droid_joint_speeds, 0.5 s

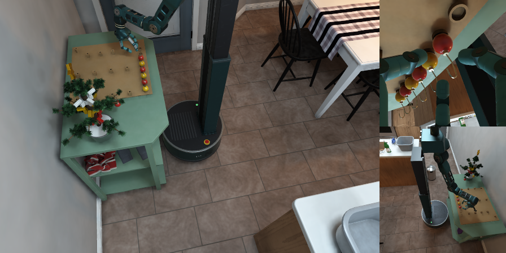R joints 42 23 72 20 -92 144, 364 -225 920, -43 24 -87, -90 -6 43, 45, tips 0 -31 152, 27 15 152, -27 16 152. Torso joints 830. Base. Camera 288 1121 2048, -12 -52 -85, -98 20 2

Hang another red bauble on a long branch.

[0.03, -0.14, -0.15, 0.01, 0.28, -0.13, 0.70, 0.000, 0.000, 0.000, 0.000, 0.000, 0.000, 0.000, 0.000, 0.000, 0.000, 0.000, 0.000, 0.000]
